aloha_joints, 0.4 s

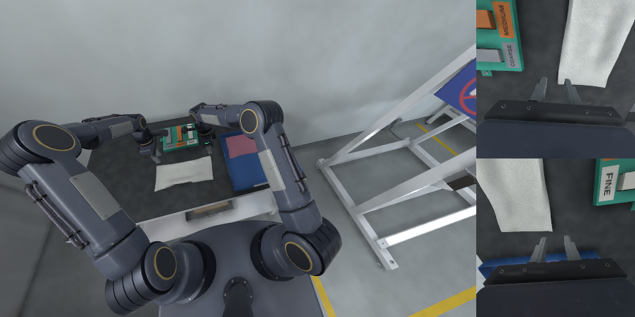R joints -24 68 4 59 -24 65 -55, 562 51 825, -2 -1 -100, 100 6 -2, 34. L joints 15 46 8 79 -31 58 -79, 548 305 826, -2 0 -100, -100 -6 2, 34. Torso joints 472. Base. Camera 44 -10 1474, 55 -10 -83, -17 -99 0
[0.260, 0.796, 0.136, 1.377, -0.533, 1.004, -1.376, 0.31, -0.423, 1.185, 0.069, 1.036, -0.414, 1.137, -0.959, 0.31, 0.472, 0.000, 0.000, 0.000]

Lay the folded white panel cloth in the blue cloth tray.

[0.305, 0.858, 0.115, 1.379, -0.554, 0.932, -1.402, 0.31, -0.430, 1.279, 0.068, 1.000, -0.414, 1.094, -0.937, 0.31, 0.472, 0.000, 0.000, 0.000]
